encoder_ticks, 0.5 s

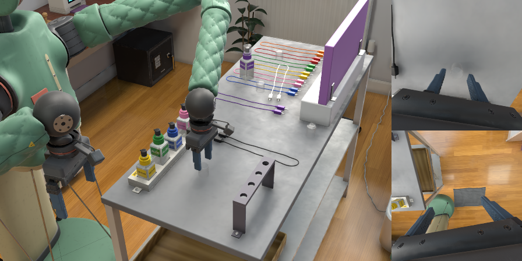R joints 110 82 -85 128 107 -107 49, 523 -444 287, 0 0 -100, 0 -100 0, 110. L joints 109 28 -115 115 99 -69 69, 654 9 56, 0 0 -100, -23 -97 0, 51. Torso joints 569. Base. Camera 1051 -1091 998, -29 76 -58, 95 32 -4
3296,2979,1082,3502,3271,826,2602,110,3289,2369,736,3358,3171,1268,2829,51,569,0,0,2048

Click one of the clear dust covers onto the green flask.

3296,2979,1082,3502,3271,826,2602,110,3264,2364,724,3354,3142,1282,2838,24,569,0,0,2048
